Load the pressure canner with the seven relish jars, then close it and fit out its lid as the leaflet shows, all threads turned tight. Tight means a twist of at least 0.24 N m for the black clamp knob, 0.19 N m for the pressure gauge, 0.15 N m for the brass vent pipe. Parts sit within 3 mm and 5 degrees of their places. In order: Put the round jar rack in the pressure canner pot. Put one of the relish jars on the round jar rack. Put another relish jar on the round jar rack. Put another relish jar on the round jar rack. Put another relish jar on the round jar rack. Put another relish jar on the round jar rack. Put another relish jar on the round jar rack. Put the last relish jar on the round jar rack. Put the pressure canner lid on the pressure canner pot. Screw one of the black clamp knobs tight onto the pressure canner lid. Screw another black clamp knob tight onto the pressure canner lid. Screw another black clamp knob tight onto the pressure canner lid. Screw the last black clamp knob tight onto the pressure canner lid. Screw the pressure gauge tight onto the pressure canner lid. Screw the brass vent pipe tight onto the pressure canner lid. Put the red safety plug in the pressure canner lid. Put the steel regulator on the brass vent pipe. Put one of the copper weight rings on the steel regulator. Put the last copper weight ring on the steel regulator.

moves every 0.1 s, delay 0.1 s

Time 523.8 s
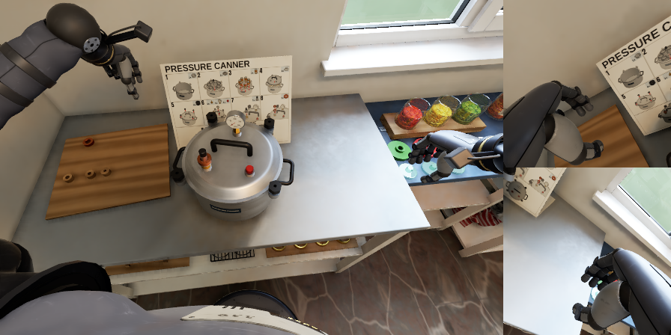C557 R598612325500600500492500600034t516522624i521571625m504572625r487572621l472574609e617607237 L428599379501600500524500403046t515484624i524423625m506423625r490460566l478461560e383569294 E512557

R500526500e499523497 L500527500e500523499
R500524500e499522498 L500524500e500522499
R500521500e500521499 L500521499e500520500
R500520500e500521500 L500521499e500520500
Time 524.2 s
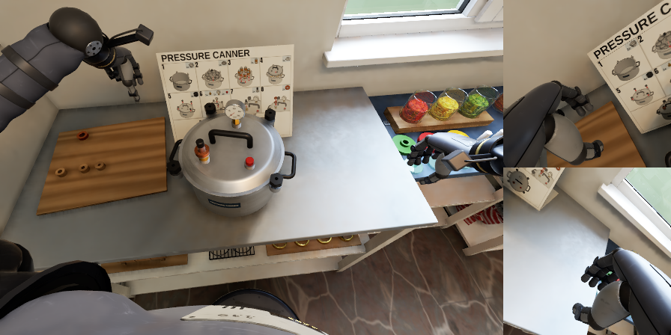C557 R598613325500600500492500600034t516522624i521571625m504572625r487572621l472574609e617606236 L428600379501600500524500403046t515484624i524423625m506423625r490460566l478461560e383569294 E512557

R500520500e501520500 L500520500e500520500
R500520500e500521500 L500520500e500521500
R500521500e500521500 L500521500e500521500
R500521499e500521500 L500522500e500521500
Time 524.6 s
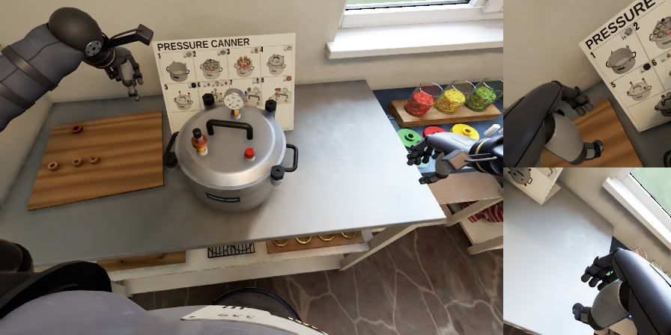C557 R598613325500600500492500600034t516522624i521571625m504572625r487572621l472574609e617607236 L428600379501600500524500403046t515484624i524423625m506423625r490460566l478461560e383570294 E512557

R500521499e500521500 L500521500e500521500
R500520500e500521500 L500520499e500521500
R500519500e500520501 L500519499e500521500
R500519500e500520501 L500519500e500520500
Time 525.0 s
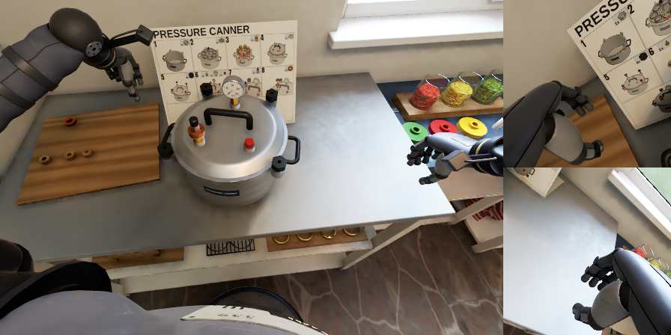C557 R598613325500600500492500600034t516522624i521571625m504572625r487572621l472574609e617607236 L428600379501600500524500403046t515484624i524423625m506423625r490460566l478461560e383570294 E512557

R500520500e500520500 L500520500e500520501
R500521500e500520500 L500520500e500520500
R500519500e501520500 L500519500e500520500
R500515500e502519503 L500515500e500519501
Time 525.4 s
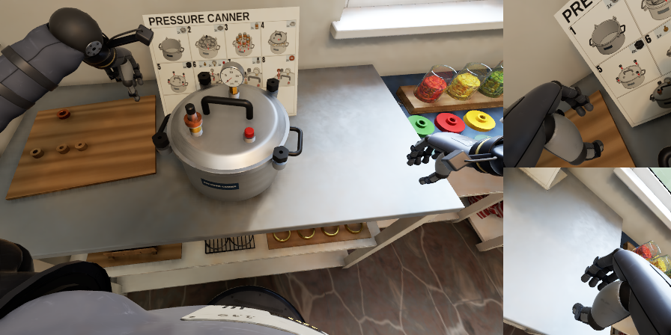C557 R598613325500600500492500600034t516522624i521571625m504572625r487572621l472574609e617607236 L428600379501600500524500403046t515484624i524423625m506423625r490460566l478461560e383569294 E512557

R500509500e502514503 L500509500e500514501
hold
hold
hold
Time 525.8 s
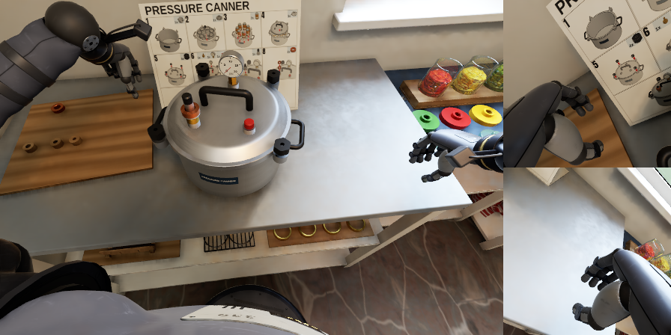C557 R598611325500600500492500600034t516522624i521571625m504572625r487572621l472574609e617606237 L428598379501600500524500403046t515484624i524423625m506423625r490460566l478461560e383569294 E512557

hold
hold
E504498
E524490
E554478
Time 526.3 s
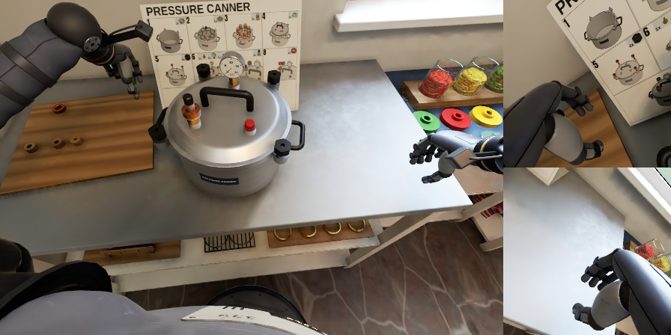C557 R599611324500600500493500600034t516522624i521571625m504572625r487572621l472574609e617606236 L429599380501600500523500403046t515484624i524423625m506423625r490460566l478461560e383569295 E512557

E581467
E590463
E576469
hold
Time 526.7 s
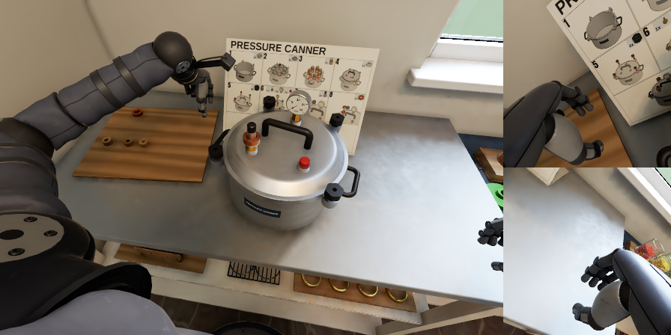C548 R624614284500600500528500596034t516522624i521571625m504572625r487572621l472574609e611609194 L484601394501600500489500401046t515484624i524423625m506423625r490460566l478461560e412572330 E532548

hold
hold
hold
hold
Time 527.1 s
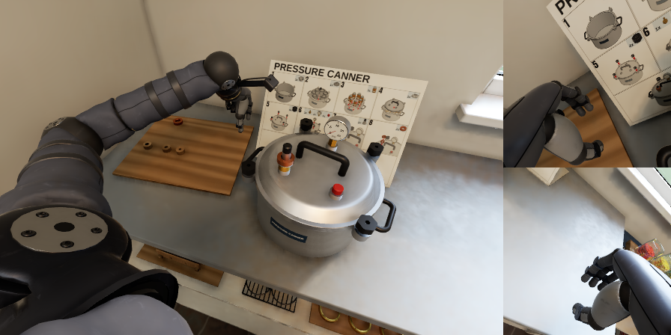C547 R628614274500600500535500594034t516522624i521571625m504572625r487572621l472574609e608609186 L496602395501600500481500402046t515484624i524423625m506423625r490460566l478461560e420572337 E537547

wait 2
L493502505500499500500
L485505511500497500500
L474509519500495500500
L465513525500493500500
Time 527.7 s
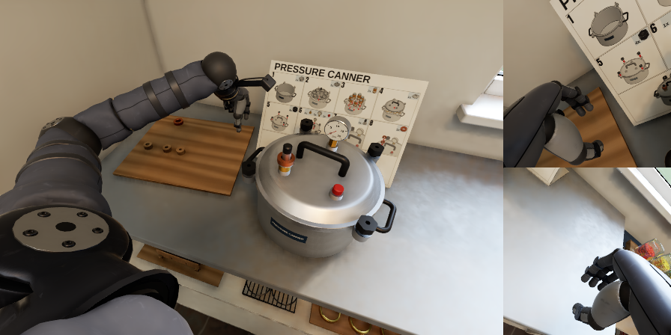C547 R628614274500600500535500594034t516522624i521571625m504572625r487572621l472574609e608609186 L492603398501600500484500401046t515484624i524423625m506423625r490460566l478461560e417571335 E537547

L457516531500492500500
L452517534500492500500
L450517535500491500500
L451517535501491501500
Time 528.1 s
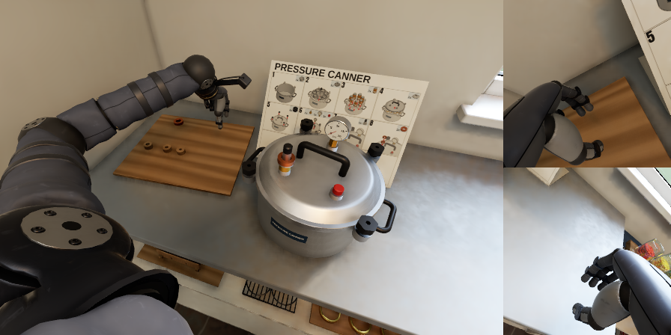C547 R628614274500600500535500594034t516522624i521571625m504572625r487572621l472574609e608609186 L473610411501600499495499400046t515484624i524423625m506423625r490460566l478461560e412569332 E537547

L452517535501491501500
L452517536500491500500
L451517536500490500500
L452517535501491501500e512504507
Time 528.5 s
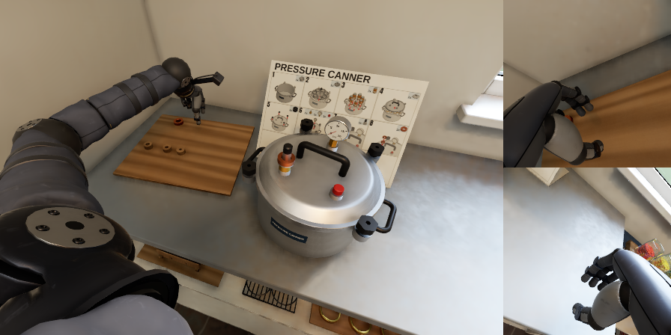C547 R628614274500600500535500594034t516522624i521571625m504572625r487572621l472574609e608609186 L452617426501600499509499400046t515484624i524423625m506423625r490460566l478461560e413571333 E537547

L456515532501492501500
L462513528501493501500
L474512520501495501500
L485509512500496501500
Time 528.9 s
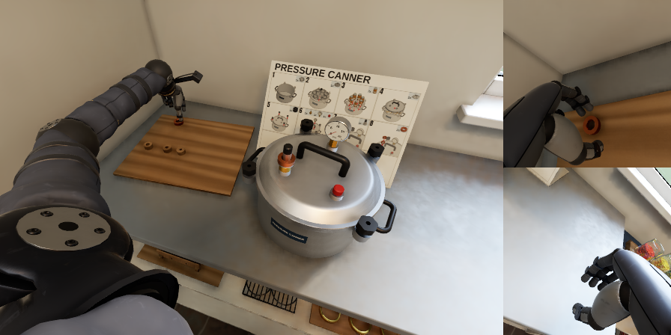C547 R628614274501600500535500594034t516522624i521571625m504572625r487572621l472574609e608610186 L436623438500600499519499402046t515484624i524423625m506423625r490460566l478461560e419573336 E537547

L494505505500498500500
hold
hold
hold
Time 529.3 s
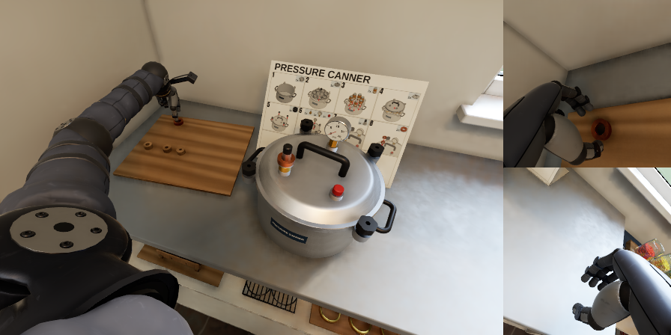C547 R628614274500600500535500594034t516522624i521571625m504572625r487572621l472574609e608610186 L432626441500600499522499403046t515484624i524423625m506423625r490460566l478461560e422573338 E537547

L501507500
L501515501
L501518501
L500515500
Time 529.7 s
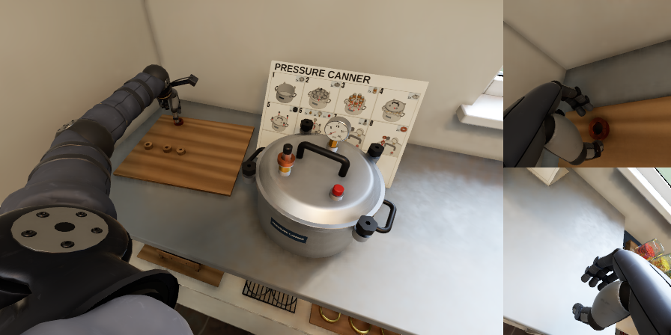C547 R628614274500600500535500594034t516522624i521571625m504572625r487572621l472574609e608610186 L432629441500600500522500402046t515484624i524423625m506423625r490460566l478461560e423575338 E537547

L500509499
hold
L500500500
hold
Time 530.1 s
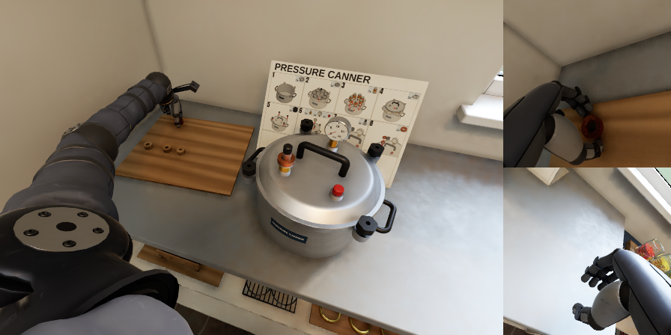C547 R628614274500600500535500594034t516522624i521571625m504572625r487572621l472574609e608610186 L432633441500600500522500402046t515484624i524423625m506422625r490460566l478461560e424576338 E537547

hold
Lt500496500i500504500m500504500
Lt500495500i500505500
Lt500495500m500505500
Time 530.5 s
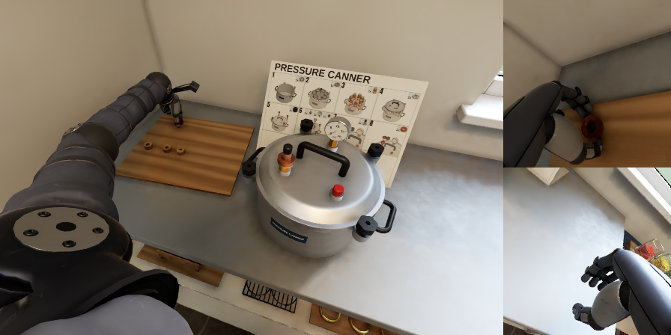C547 R628614274500600500535500594034t516522624i521571625m504572625r487572621l472574609e608610186 L432633441500600500522500402041t515481624i524425625m506425625r490460566l478461560e425576338 E537547

Lt500496500i500505500m500505500
Lt500496500i500505500m500504500
Lt500496500i500505500m500504500
Lt500496500i500505500m500504500
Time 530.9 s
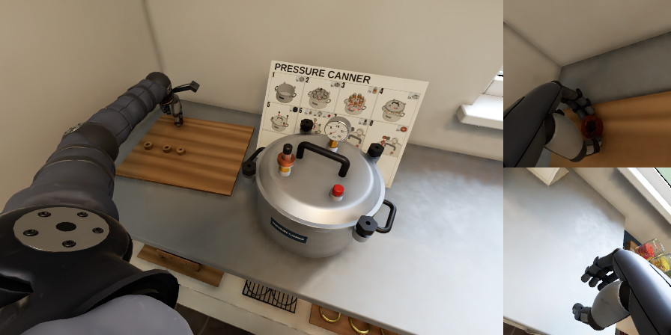C547 R628614274500600500535500594034t516522624i521571625m504572625r487572621l472574609e608610186 L432633441500600500522500402031t515477624i524431626m506431625r490460566l478461560e425576338 E537547

Lt500501500i500505500m500499500
Lt500499500i499501500m500501500
Lt500491498i499503499m500503499r500500499l501500499
Lt501484496i499505498m500507498r500500497l501500497
Lt501486497m500505498
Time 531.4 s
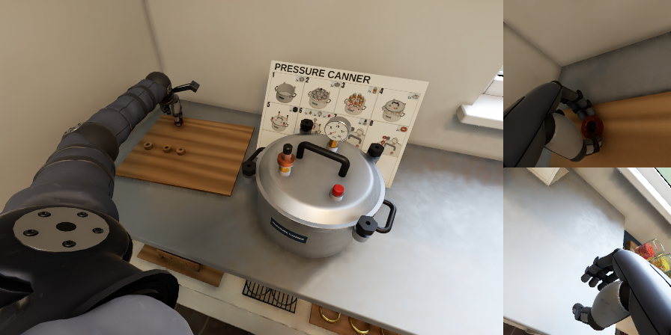C547 R628614274500600500535500594034t516522624i521571625m504572625r487572621l472574609e608610186 L432633441500600500522500402030t515477625i524432626m506431625r490460566l479461560e425576338 E537547

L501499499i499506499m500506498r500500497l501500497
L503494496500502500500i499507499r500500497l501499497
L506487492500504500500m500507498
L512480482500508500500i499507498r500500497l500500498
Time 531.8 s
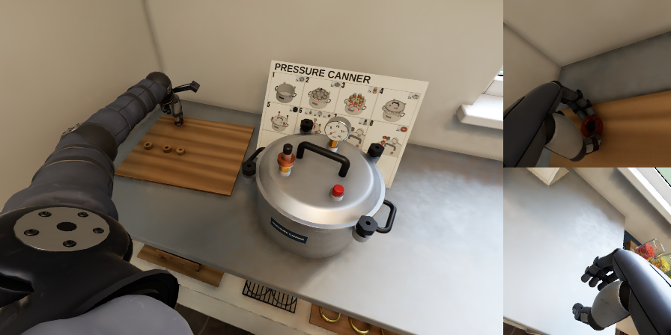C547 R628614274500600500535500594034t516522624i521571625m504572625r487572621l472574609e608610185 L433631440500600500520500402029t515476624i524432626m506431625r490460561l479461555e422575337 E537547

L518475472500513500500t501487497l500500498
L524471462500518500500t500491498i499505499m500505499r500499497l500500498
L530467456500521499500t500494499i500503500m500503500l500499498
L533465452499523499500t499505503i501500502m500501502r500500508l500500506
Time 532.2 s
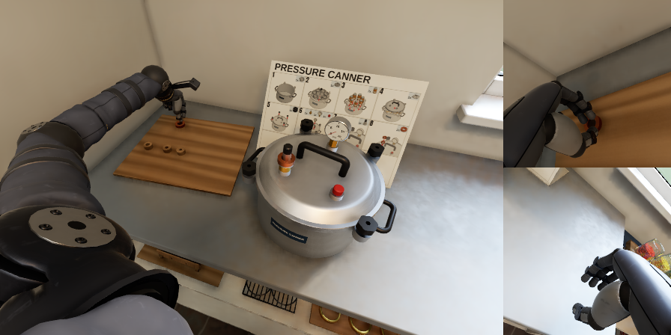C547 R628614274500600500535500594034t516522624i521571625m504572625r487572621l472574609e608610186 L440622430499600500504500400009t516463621i523439624m506438623r490460559l479460553e410570331 E537547

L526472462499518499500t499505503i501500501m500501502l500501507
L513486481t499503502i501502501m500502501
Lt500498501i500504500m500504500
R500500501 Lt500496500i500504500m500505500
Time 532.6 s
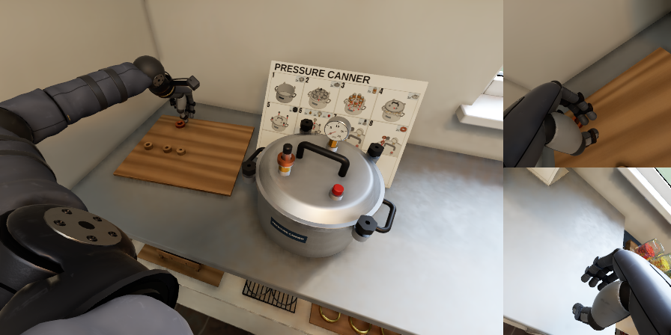C546 R628614274500600500535500594034t516522624i521571625m504572625r487572621l472574609e608610186 L450611415500600501480500402010t515466624i524441625m506440625r490460566l479461559e400558325 E537547

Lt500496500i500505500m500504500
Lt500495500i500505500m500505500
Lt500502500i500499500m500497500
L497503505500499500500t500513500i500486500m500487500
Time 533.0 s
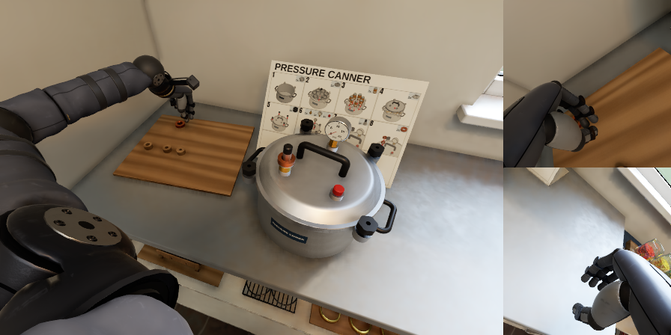C547 R628614274501600500535500594034t516522624i521571625m504572625r487572621l472574609e608610186 L450612415500600500480500402000t515461624i524446626m506446625r490460566l479461559e401558324 E537547

L491508512500497500500t500521500i501478500m500478500
L483514523500495500500t500519500i500480500m500481500
L477519533500493500500m500489500
L474522538500493500500
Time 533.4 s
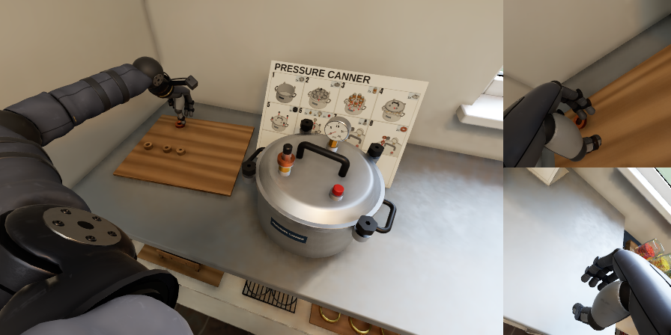C547 R628614274500600500535500594034t516522624i521571625m504572625r487572621l472574609e608610186 L446614420500600500484500401037t515479624i524427626m506427625r490460566l479461559e403562326 E537547

L474522538501493501500
L480519529501494501500
L487514518501496501500
L493507508
